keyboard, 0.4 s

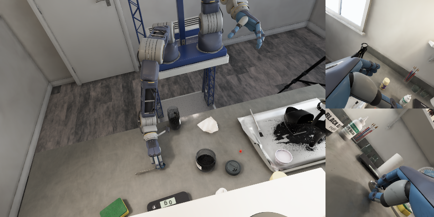R -136 836 428, 10 81 -57, 14 -58 -80, 1, tips 12 31 105, 20 43 105, 5 46 105, -8 36 47. L 228 404 661, -47 38 -80, -88 -13 45, 81, tips 13 10 103, 18 -89 104, 3 -89 105, -11 -90 102. Camera 853, -11 73 67, 99 15 0

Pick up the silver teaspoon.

R> k1 x1
